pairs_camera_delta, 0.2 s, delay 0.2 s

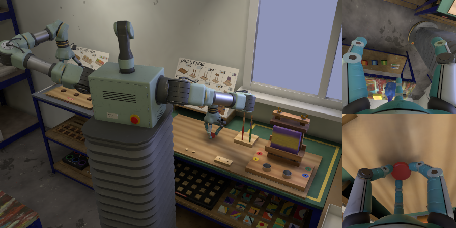R 237 114 1941, 3 86 50, -99 9 -9, 38, tips 0 -24 146, 28 16 146, -22 12 146. L -542 -215 1778, 3 87 50, 98 -11 13, 142, tips 0 82 147, 71 -41 147, -71 -41 147. Base. Camera 1131, -3 -86 -50

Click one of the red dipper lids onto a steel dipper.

R: position x=+0 y=-3 z=-2 rotation rx=-0.1 ry=+0.0 rz=+0.0 grip=-15 thumb thumb_x=+0 thumb_y=+23 thumb_z=-12 index index_x=-33 index_y=-19 index_z=-18 middle middle_x=+30 middle_y=-17 middle_z=-19 | L: position x=+0 y=+0 z=+0 | base forward=+0 left=+0 turn_left=+0.0
